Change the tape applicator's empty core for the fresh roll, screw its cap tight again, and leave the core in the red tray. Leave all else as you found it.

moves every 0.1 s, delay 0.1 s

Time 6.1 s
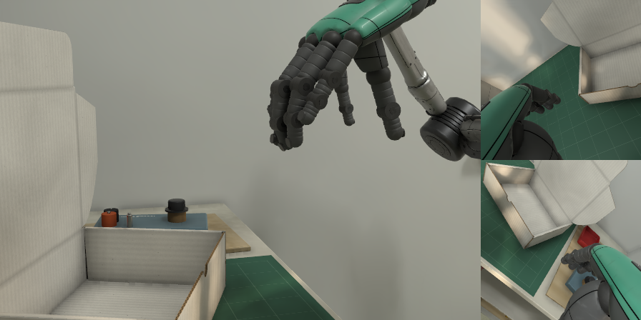C508 R529514469500600500407500463096t515488623i521606624m504606625r487607622l472604602e600523516 L523508377500600499593501537096t515512623i521394624m504394625r487393622l472396602e591483317

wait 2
Ri501500500r500489501l500498501
Ri502500500m501500500r500458494l502476507
Rm502500500r502437467l506446496
Rm502500500r503451448l507440468
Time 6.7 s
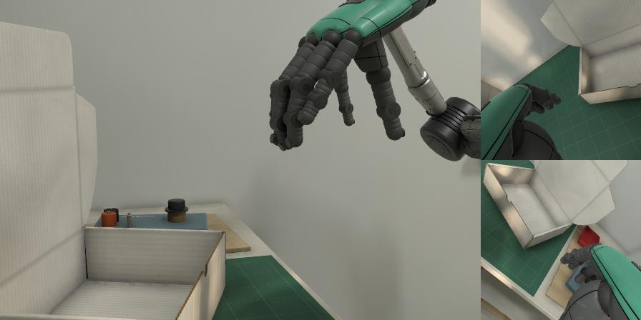C508 R529514469500600500407500463096t515488623i523605624m505606625r487575619l473587608e600523516 L523508377500600499593501537096t515512623i521394624m504394625r487393622l472396602e591483317

Ri501500500l505464455
Rl501490466
Rl500501485
Ri500498501r500501495
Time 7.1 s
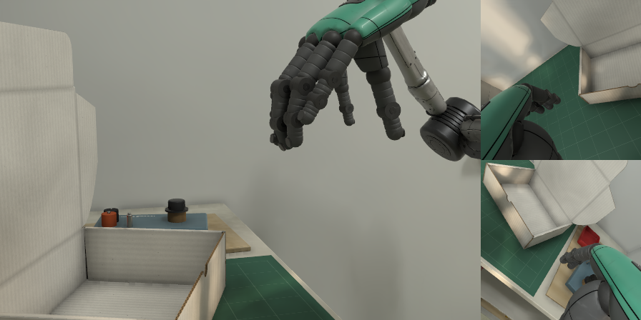C508 R529514469500600500407500463096t515488623i524605624m506606625r490539570l478538562e600523516 L523508377500600499593501537096t515512623i521394624m504394625r487393622l472396602e591483317

R500500499500502500500t500506501i500491501m500494500l500501497 L504500495
R499502496500505500500t500511501i500486501m500488500 L509500487
R497504493500510500500t500512501i500489500m500488500 L518500475
R496505489500514500500t500506500i500497500m500495500 L526499463
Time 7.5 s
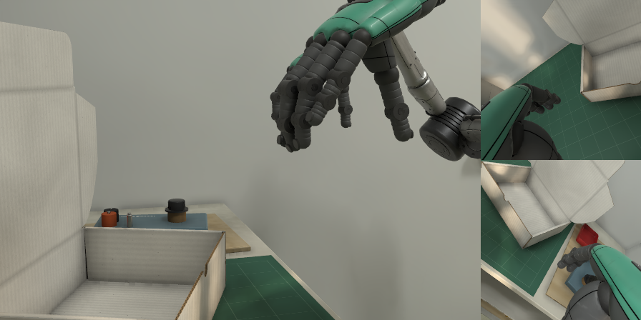C508 R529515468500600500405500469080t515498624i524592626m506595625r490540566l478539560e600522516 L526508373499600499593501536096t515512623i521394624m504394625r487393622l472396602e593484311

R495506488500517501500t500505500i500499500m500495500 L532499455e526505454
R495506487500517501500t500505501i500497500m500497500 L534500453e531505454
R496506489500516500500t500515501i500492500m500492500r500500497l501500498 L532500456500500499500
R497506491500514500500t500504500i500499500m500498500r500500499l501500500 L528500462
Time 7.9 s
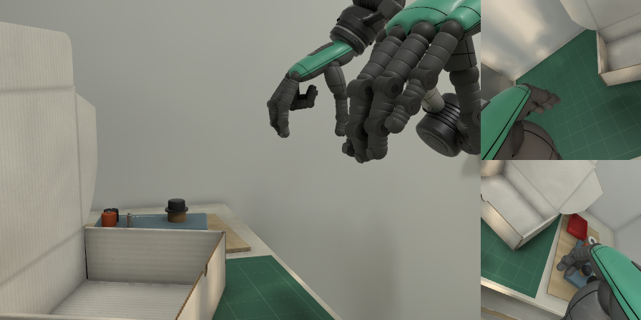C508 R527518463500600500400500492067t515507625i524588626m506590625r490540565l479539559e597520516 L539508355499600500593501537096t515512623i521394624m504394625r487393622l472396602e604486294

R497505493500511500500t500496499i500503500m500501500r500500501 L521500471
R497503495500507500500l500500501 L515500480500500499500
R498501497500504500500 L508499489
L503499496
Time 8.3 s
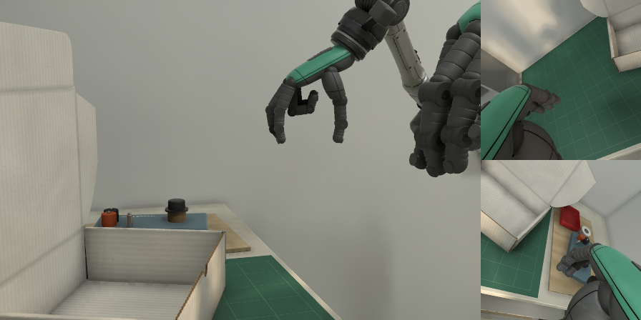C508 R526519461500600500400500503071t515504624i524590626m506590625r490540566l479539559e595519516 L545508346500600500593500536096t515512623i521394624m504394625r487393622l472396602e611489287

hold
hold
L500500500 B501499499
B504493495
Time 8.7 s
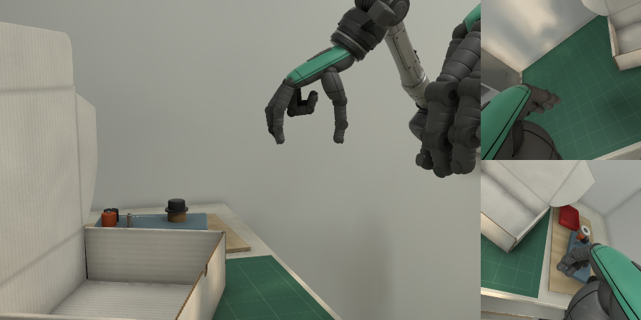C508 R526519461500600500400500504072t515503624i524590626m506591625r490540566l479539559e594518515 L545508346500600500593500536096t515512623i521394624m504394625r487393622l472396602e611489286

B511482489
B518468481
B525456473
B529448468
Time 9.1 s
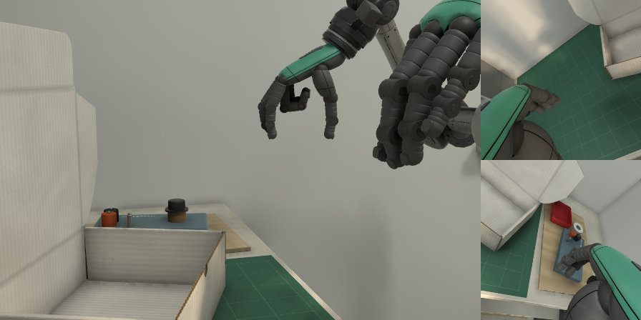C508 R521518470499600500400499507072t515503624i524590626m506591625r490540566l479539559e592518521 L537508355499600501594500533096t515512623i521394624m504394625r487393622l472396602e603489291

B531443465
B531442464
B530445465
B528451469
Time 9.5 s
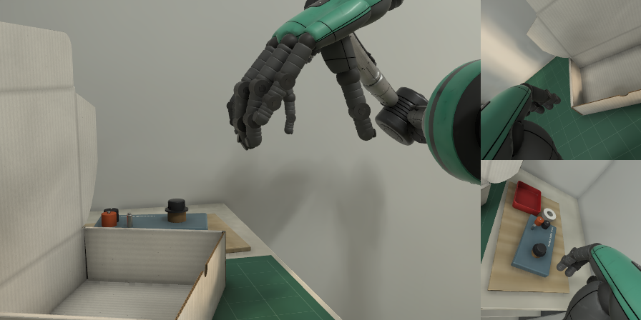C508 R508519500500600500401500517072t515503624i524591626m506591625r490540566l479539559e585518543 L513508384500600500597500524096t515512623i521394624m504394625r487393622l472396602e574489313

B523460475
B516471482
B509485490
hold
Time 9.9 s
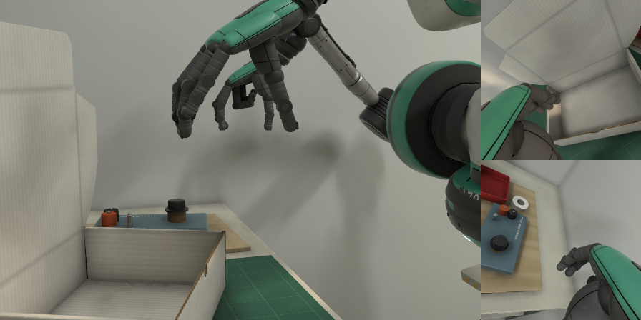C508 R501520522500600499403500524072t515503624i524591626m506591625r490540566l479539559e581518561 L498508405501600499598500517096t515512623i521394624m504394625r487393622l472396602e552489333

hold
hold
hold
hold
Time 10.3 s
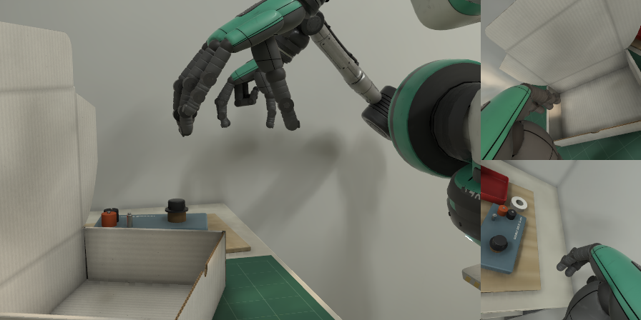C508 R502519520500600500403500524072t515503624i524591626m506591625r490540566l479539559e581518560 L499508404500600500598500517096t515512623i521394624m504394625r487393622l472396602e552489332

hold
hold
hold
hold
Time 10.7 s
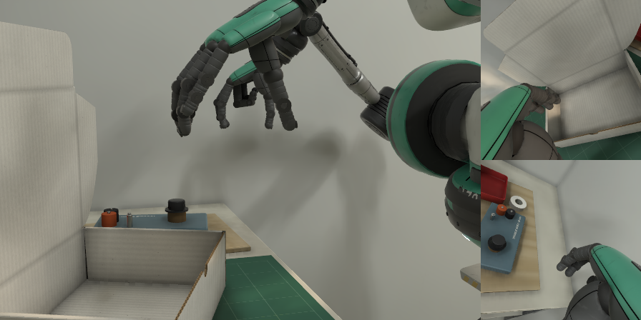C508 R502519520500600500403500524072t515503624i524591626m506591625r490540566l479539559e581518560 L499508404500600500599500517096t515512623i521394624m504394625r487393622l472396602e552489332

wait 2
R500500500
R500500500
R499501500499501500500
R498503500498501500500
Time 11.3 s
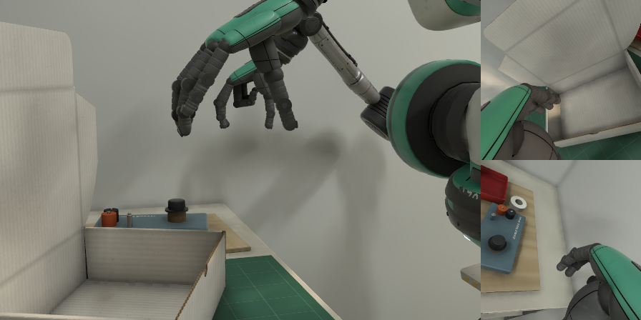C508 R502519520500600500403500524072t515503624i524591626m506591625r490540566l479539559e581518560 L499508404500600500599500517096t515512623i521394624m504394625r487393622l472396602e552489332

R497504500498501500500e497505500 Le500499500
R497505500498501500500e497506499
R496505500497501500500e495508498
R495506499497502499500e494508499
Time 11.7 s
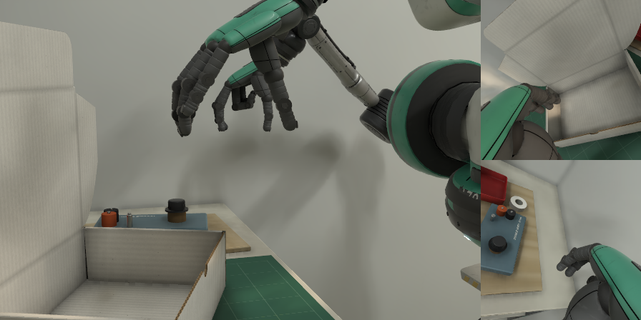C508 R501521520500600497403501525072t515503624i524591626m506591625r490540566l479539559e580521560 L499508404500600500598500517096t515512623i521394624m504394625r487393622l472396602e552489332

R494507498496502499500e494507499
R493508497496502499500e495506499
R492509497496501499500e495507499
R491508496496501500500e492509498
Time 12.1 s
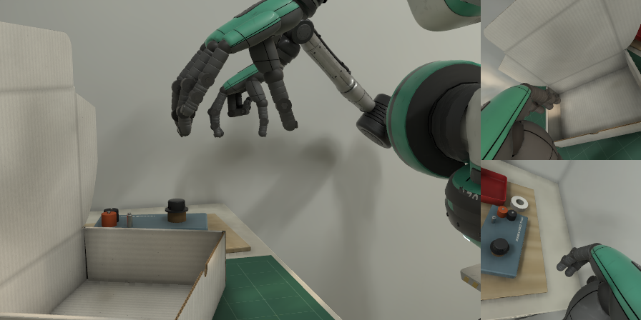C508 R499524519501600492404503527072t515503624i524591626m506591625r490540566l479539559e578523560 L499508404500600500598500517096t515512623i521394624m504394625r487393622l472396602e552489332

R491510494496502499500e490511498
R490510493496502499500e488510497
R489510491496501499500e488508497
R489510490496501499500e488507497
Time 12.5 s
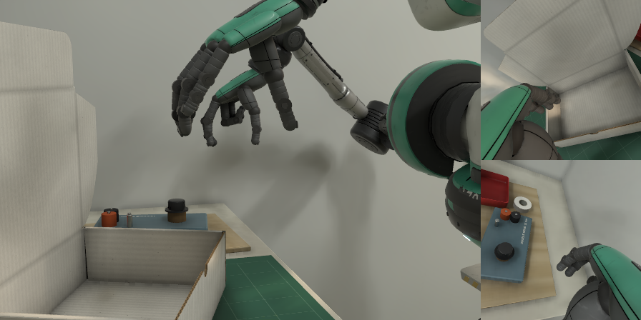C508 R495528517502599487405506529072t515503624i524591626m506591625r490540566l479539559e574526559 L499508404500600500599500517096t515512623i521394624m504394625r487393622l472396602e552489332

R489509488497500500500e487507496
R488509487497500500500e487506496
R488509486e485505495
R488509485498500499500e485504496
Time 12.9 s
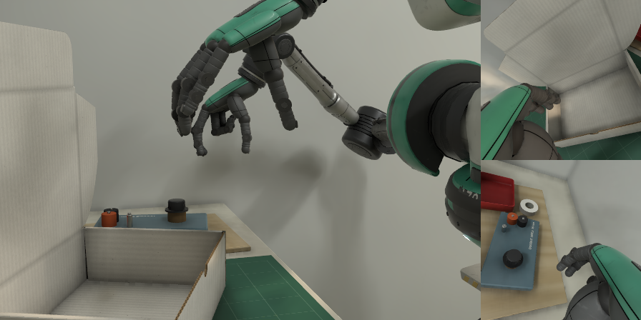C508 R490531512503598482405508529072t515503624i524591626m506591625r490540566l479539559e569529558 L499508404500600500599500517096t515512623i521394624m504394625r487393622l472396602e552489332

R487508484e483503495
R487507484499500499500e483501495
R488507483e483501495
R489506483e483499494
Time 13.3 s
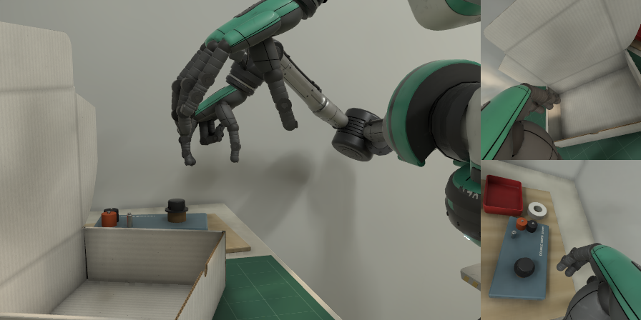C508 R485535505505598480405511529072t515503624i524591626m506591625r490540566l479539559e561529555 L499508404500600500598500517096t515512623i521394624m504394625r487393622l472396602e552489332

R489505484501500500500e483498494
R489504485502499500500e485496495
R490504486503500500500e485494495
R490503487503500501500e487492496
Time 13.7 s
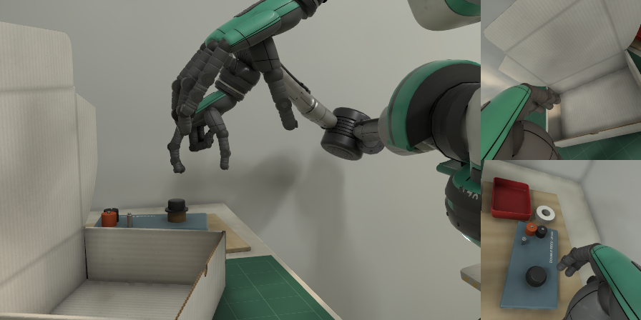C508 R481537500505598482405510529072t515503624i524591626m506591625r490540566l479539559e556529554 L499508404500600500598500517096t515512623i521394624m504394625r487393622l472396602e552489332

R491502489504500501500e488491496
R491503491504500501500e489491496
R492501492504501501500e491490497
R493502494504502501500e491490497
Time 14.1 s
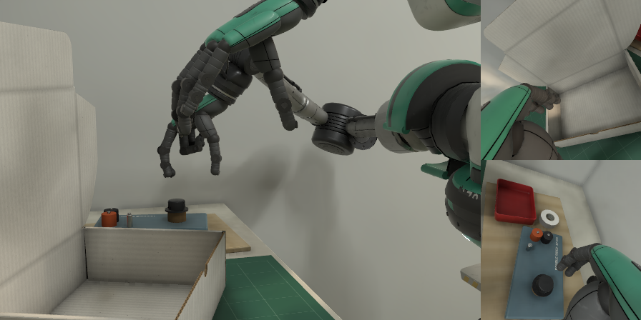C508 R477538495504599488405508530072t515503624i524591626m506591625r490540566l479539559e550525551 L499508404500600500599500517096t515512623i521394624m504394625r487393622l472396602e552489332

R493500495504501501500e493489498
R494501497504501501500e494490498
R494500498504501502500e495491498
R495501499504502502500e496491498
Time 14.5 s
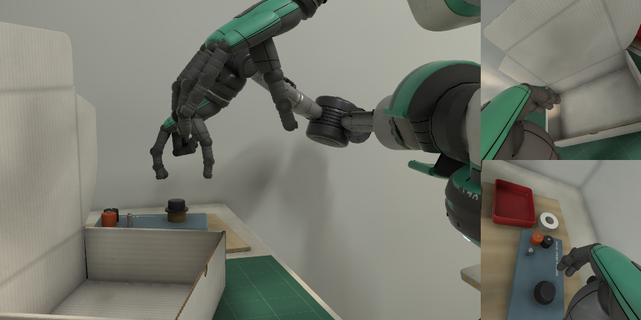C508 R474539494503600493405505532072t515503624i524591626m506591625r490540566l479539559e547521551 L499508404500600500598500517096t515512623i521394624m504394625r487393622l472396602e552489332

R496500499503502501500e497492499
R496499500502501501500e498492499
R497500501502501501500e498495499
R497499501502501501500e498495499
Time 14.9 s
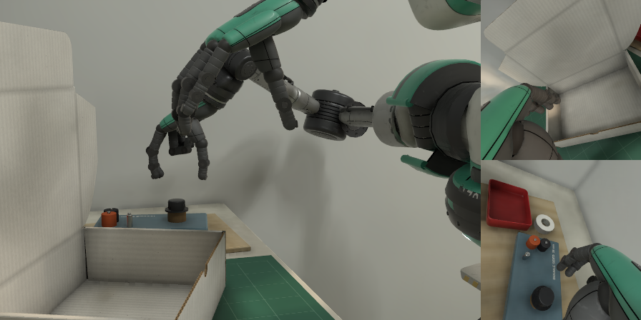C508 R472539494501600497406502534072t515503624i524591626m506591625r490540566l479539559e546518550 L499508404500600500599500517096t515512623i521394624m504394625r487393622l472396602e552489332

R498499501502501501500e498497499
Re499497499
hold
hold
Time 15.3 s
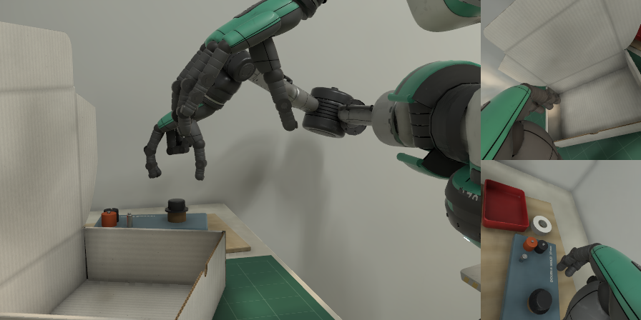C508 R471539494500600500406500535072t515503624i524591626m506591625r490540566l479539559e546516550 L499508404500600500599500517096t515512623i521394624m504394625r487393622l472396602e552489332

hold
hold
R500500500500502500500t500502500i500501500
R500500500500509500500t500507500i500495500m500494500
